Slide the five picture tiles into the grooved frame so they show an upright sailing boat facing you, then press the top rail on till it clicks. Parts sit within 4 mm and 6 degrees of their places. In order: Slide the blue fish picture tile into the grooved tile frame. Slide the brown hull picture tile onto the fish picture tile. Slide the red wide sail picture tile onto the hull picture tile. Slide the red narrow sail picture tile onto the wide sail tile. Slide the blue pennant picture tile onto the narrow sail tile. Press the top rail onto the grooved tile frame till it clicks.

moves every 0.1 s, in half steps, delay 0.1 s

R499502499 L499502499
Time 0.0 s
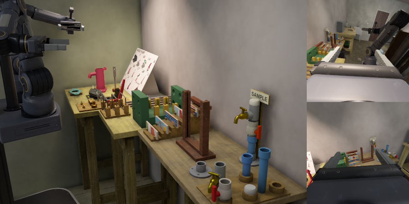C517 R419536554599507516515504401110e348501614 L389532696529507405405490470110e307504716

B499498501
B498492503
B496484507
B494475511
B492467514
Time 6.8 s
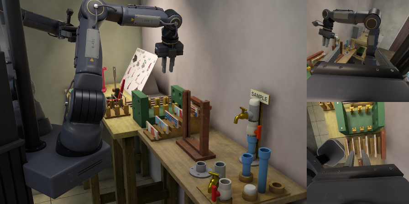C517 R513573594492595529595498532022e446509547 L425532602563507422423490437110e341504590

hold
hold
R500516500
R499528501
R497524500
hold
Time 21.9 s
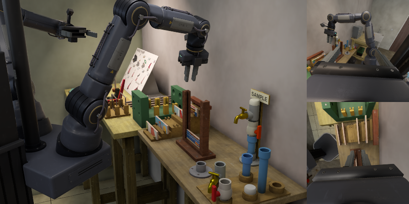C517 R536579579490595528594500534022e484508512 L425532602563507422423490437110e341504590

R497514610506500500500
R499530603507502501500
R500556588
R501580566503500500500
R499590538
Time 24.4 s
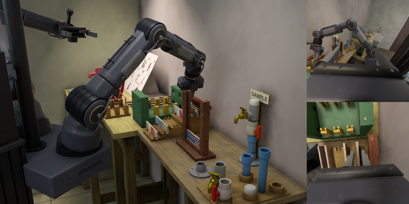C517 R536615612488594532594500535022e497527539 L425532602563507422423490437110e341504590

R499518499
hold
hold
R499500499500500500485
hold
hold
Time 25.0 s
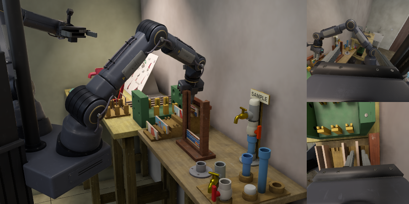C517 R537617612488594532594500535022e498528539 L425532602563507422423490437110e341504589

hold
hold
hold
R499502499500500500497
hold
hold
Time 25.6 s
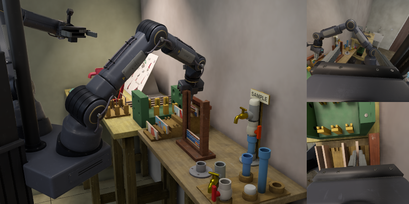C517 R537617612488594532594500535007e498529539 L425532602563507422423490437110e341504590

hold
hold
hold
R497504500
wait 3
R499488499
R499470499
R499444499
R494426497
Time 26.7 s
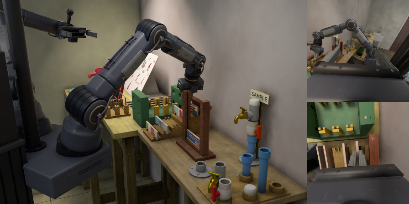C517 R536615612488594532594500535007e497527539 L425532602563507422423490437110e341504590

R486408494
R477400489
R472400483
R472406472
R474416452
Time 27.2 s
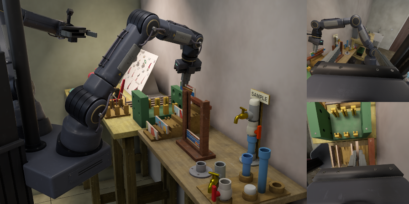C517 R532591610488594532594500535007e490518533 L425532602563507422423490437110e341504589

R480428432
R493450414
R503468401
R508488395
R511498393
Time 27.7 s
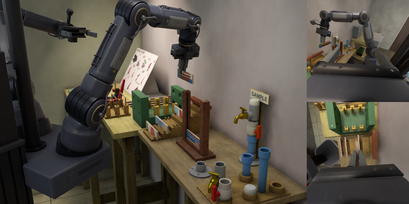C517 R529575592488594532594500535007e483508516 L425532602563507422423490437110e341504590

R513502391
R513504397
R513512408
R513520425
R511524446
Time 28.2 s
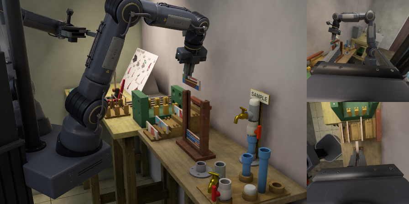C517 R533575565488594532594500535007e477505501 L425532602563507422423490437110e341504590

R508522463
R504514482
hold
R499500499
hold
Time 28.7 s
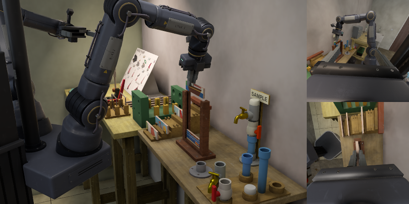C517 R535579557488594532594500535007e477505499 L425532602563507422423490437110e341504590

hold
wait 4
R499510499
R500520497500502500500
R500526497
R497532497
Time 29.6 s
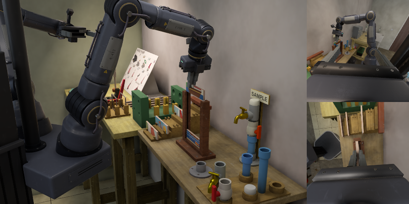C517 R535582557488594532594500534007e477505500 L425532602563507422423490437110e341504590

R497550497
R499568499
R499580499
R499586499
R497588497
